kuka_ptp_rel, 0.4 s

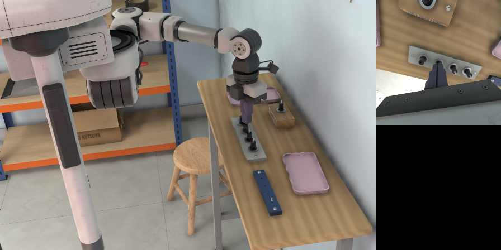R joints -77 91 91 129 90 88 109, 604 81 855, 0 0 -100, 33 -94 0, 1. Torso joints 602. Base. Camera 120 -1015 1579, 23 82 -52, 95 -31 -7

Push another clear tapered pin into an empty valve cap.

PTP_REL {A1 0.02, A2 -0.19, A3 0.42, A4 -0.03, A5 0.40, A6 -0.20, A7 0.00}
GRIP(0.0)
